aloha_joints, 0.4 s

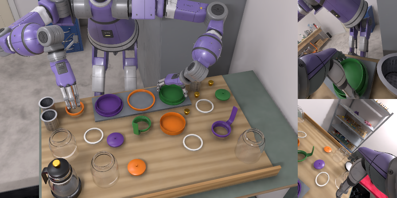R joints 114 36 -63 108 68 -87 41, 540 -60 276, 0 0 -100, 91 42 0, 96, tips 15 -12 123, 21 106 124, 4 106 125, -13 107 122. L joints 53 87 -46 111 119 -78 -100, 297 327 47, -5 0 -100, 43 90 -2, 96, tips 15 19 120, 22 -112 120, 4 -113 122, -13 -109 120. Torso joints 400. Base. Camera 1328 247 1125, -67 -2 -74, -3 100 0
[0.932, 1.516, -0.801, 1.941, 2.070, -1.358, -1.754, 1.00, 0.015, 0.019, 0.120, 0.022, -0.112, 0.120, 0.004, -0.113, 0.122, -0.013, -0.109, 0.120, 1.988, 0.635, -1.104, 1.879, 1.180, -1.511, 0.723, 1.00, 0.015, -0.012, 0.123, 0.021, 0.106, 0.124, 0.004, 0.106, 0.125, -0.013, 0.107, 0.122, 0.400, 0.000, 0.000, 0.000]

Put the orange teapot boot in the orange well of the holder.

[0.940, 1.522, -0.793, 1.946, 2.079, -1.369, -1.747, 1.00, 0.015, 0.024, 0.116, 0.021, -0.116, 0.117, 0.004, -0.118, 0.119, -0.013, -0.118, 0.115, 1.988, 0.635, -1.104, 1.879, 1.180, -1.511, 0.723, 1.00, 0.015, -0.012, 0.123, 0.021, 0.106, 0.124, 0.004, 0.106, 0.125, -0.013, 0.107, 0.122, 0.400, 0.000, 0.000, 0.000]
